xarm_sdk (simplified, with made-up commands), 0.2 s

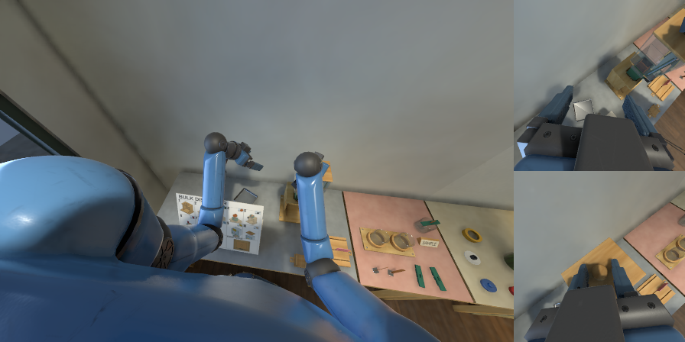R 603 -26 431, 69 -18 -70, -26 -97 0, 44. L 551 236 405, 53 -37 -77, -57 -82 0, 94. Base. Camera 99 29 973, 56 23 -79, 39 -92 0
right.set_servo_cartesian([603.0, -25.7, 431.0, 179.7, -45.3, -14.6])
right.set_gripper_position(395)
left.set_servo_cartesian([550.8, 235.8, 404.6, -179.8, -40.0, -34.8])
left.set_gripper_position(846)
base.move(0.0, 0.0, 0.0)

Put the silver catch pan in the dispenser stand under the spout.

right.set_servo_cartesian([602.4, -22.2, 459.8, 179.4, -44.9, -12.4])
left.set_servo_cartesian([556.1, 271.6, 411.0, -179.7, -41.7, -29.1])
base.move(0.1, 0.1, 0.0)
